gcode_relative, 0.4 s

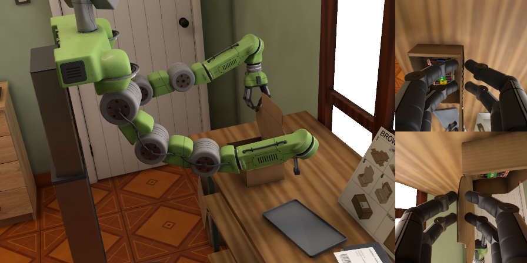R 647 -159 930, 18 80 -57, -97 23 1, 10, tips 19 -12 147, 18 13 146, -18 13 147, -18 -14 146. L 656 142 978, 0 -17 -98, 100 -2 0, 8, tips 19 12 146, 18 -12 146, -18 -12 146, -18 14 147. Base. Camera -29 -1564 1842, 21 86 -46, 96 -28 -8

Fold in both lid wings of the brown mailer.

T1 G91 G1 X-0.9 Y4.8 Z-3.0 A0.0 B0.0 C0.0 S2.7
T1 M100 (thumb) 0.0 -3.4 0.1
T1 M100 (index) 0.0 -5.4 0.1
T1 M100 (middle) 0.0 0.0 -0.8
T1 M100 (ring) 0.0 5.4 0.0
T2 G91 G1 X0.0 Y-0.3 Z-4.3 A0.0 B0.0 C0.0 S0.0
T2 M100 (thumb) 0.0 -1.8 0.1
T2 M100 (index) 0.0 5.4 0.8
T2 M100 (middle) 0.0 5.4 0.8
T2 M100 (ring) 0.0 -5.6 0.1
